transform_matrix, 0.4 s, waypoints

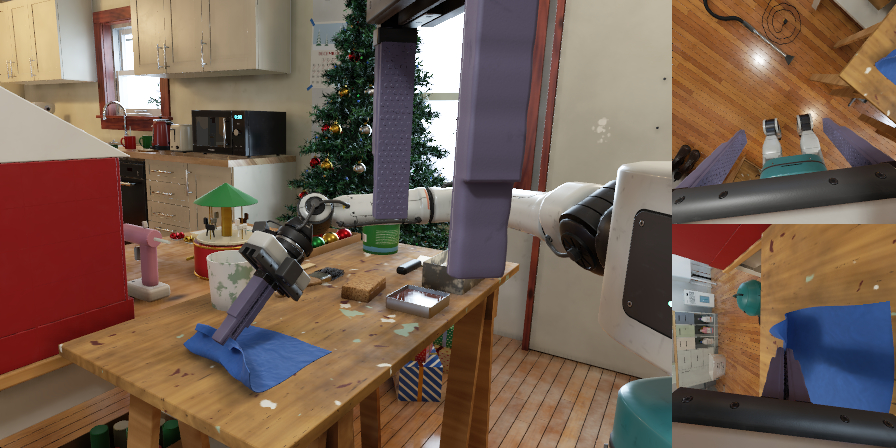R 510 -481 37, 60 42 -68, -55 -39 -74, 3. L 372 -4 318, 0 0 -100, 0 -100 0, 128. Camera 475 271 375, -18 -96 -20, -98 18 2
right matrix: 0.578 -0.551 0.602 0.510 -0.816 -0.393 0.424 -0.481 0.003 -0.736 -0.677 0.037; gripper: 0.003
left matrix: 1.000 0.000 -0.001 0.372 0.000 -1.000 -0.001 -0.004 -0.001 0.001 -1.000 0.318; gripper: 0.128

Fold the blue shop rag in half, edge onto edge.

right matrix: 0.637 -0.446 0.628 0.473 -0.771 -0.363 0.524 -0.510 -0.006 -0.818 -0.575 0.038
left matrix: 1.000 0.000 0.000 0.373 0.000 -1.000 -0.001 -0.004 0.000 0.001 -1.000 0.318
